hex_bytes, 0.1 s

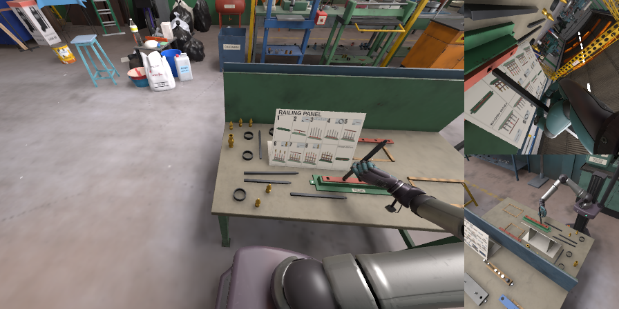R 544 566 442, 5 3 100, -100 2 5, 0, tips 18 33 107, 18 55 109, 5 40 63, -10 43 56, -22 42 51. Base. Head 10 50. Camera 747, 0 76 65, 100 0 0

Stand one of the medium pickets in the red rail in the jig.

8168007FE800800800FFF800800800800800800800800800800800800800800800800800800800800
